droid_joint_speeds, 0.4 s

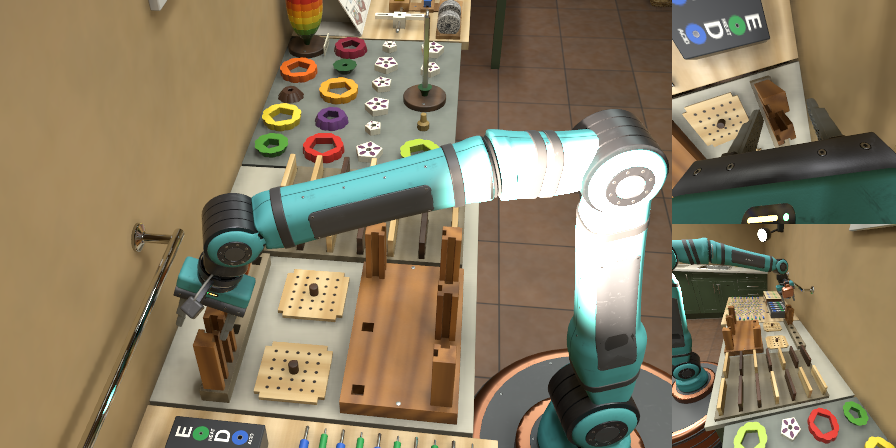R joints 8 2 97 -6 61 108, 745 -118 977, 32 -14 -94, 86 -38 34, 62. Camera 723 760 1928, -17 -73 -66, -96 27 -5

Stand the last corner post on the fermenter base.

[0.01, 0.07, 0.03, 0.03, 0.06, -0.02, 0.44]
